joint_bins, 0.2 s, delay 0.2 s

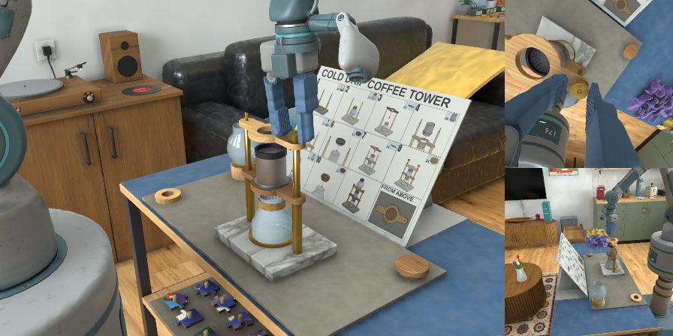R joints -4 19 114 -6 46 171, 508 10 261, 2 -8 -100, 29 -95 8, 35. Torso joints 202. Base. Camera 44 -644 542, 45 80 -39, 86 -50 -4

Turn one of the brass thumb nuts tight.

128 127 129 132 121 37 98 128 128 128 128
